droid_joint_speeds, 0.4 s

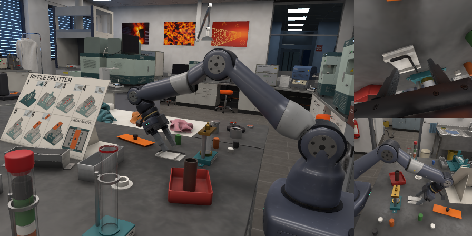R joints -1 62 45 -2 110 -2, 545 2 34, -61 -4 -79, 6 -100 0, 61. Torso joints 490. Base. Camera 126 781 341, 44 -87 -22, -89 -46 5

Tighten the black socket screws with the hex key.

[0.00, 0.07, -0.02, 0.00, 0.00, 0.00, 0.83, 0.000, 0.000, 0.000, 0.000]
